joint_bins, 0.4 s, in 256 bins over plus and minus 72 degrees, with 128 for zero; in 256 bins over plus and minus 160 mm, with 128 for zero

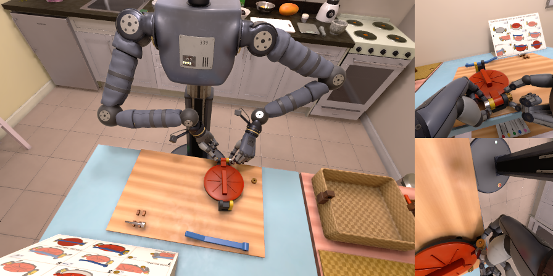R joints 37 21 -87 117 31 -65 -118, 325 102 43, 59 67 -46, -60 -3 -80, 13, tips 15 26 124, 15 64 125, 6 44 73, -10 40 65, -21 39 59. L joints 16 72 -81 132 -39 -40 128, 328 174 46, 18 -49 -85, -98 -4 -18, 7, tips 15 -31 124, 16 -61 125, 7 -44 73, -10 -40 65, -21 -39 59. Torso joints 815. Camera 811 55 770, -64 1 -77, -5 100 5

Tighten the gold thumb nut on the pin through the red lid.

132 127 135 123 155 127 122 0 129 137 126 129 122 126 128 128 125 128 128 125 128 129 127 116 125 131 124 97 122 142 0 131 113 120 131 142 119 128 128 124 128 128 124 128 127 125 128
